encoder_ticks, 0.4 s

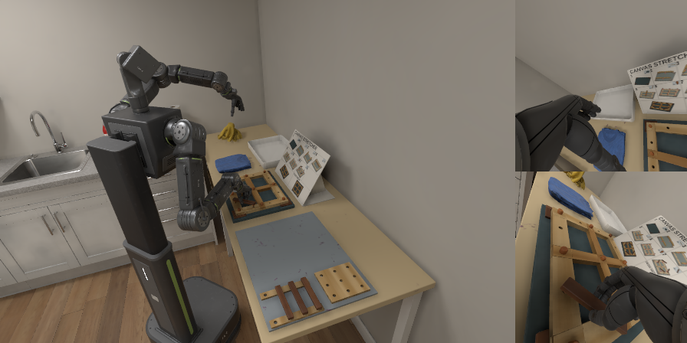R joints -31 13 -2 126 4 -58 9, 330 -223 889, 0 0 -100, 100 2 0, 16, tips 12 24 104, 20 52 106, 5 53 105, -9 36 47, -18 35 43. L joints 122 1 -111 82 88 -69 82, 550 -91 1277, 0 0 -100, -100 0 0, 81, tips 13 10 103, 18 -89 104, 3 -90 105, -11 -90 102, -24 -88 86. Torso joints 885. Base. Camera -592 -925 1682, 73 48 -48, 50 -86 -8
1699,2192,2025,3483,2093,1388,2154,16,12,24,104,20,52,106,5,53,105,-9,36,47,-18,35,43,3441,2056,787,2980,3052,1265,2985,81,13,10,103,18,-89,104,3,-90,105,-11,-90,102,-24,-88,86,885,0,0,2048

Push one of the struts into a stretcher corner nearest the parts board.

1702,2188,2022,3464,2087,1400,2153,2,13,28,103,19,48,104,5,51,104,-9,36,48,-18,35,44,3441,2056,787,2980,3052,1265,2985,81,13,10,103,18,-89,104,3,-90,105,-11,-90,102,-24,-88,86,885,0,0,2048
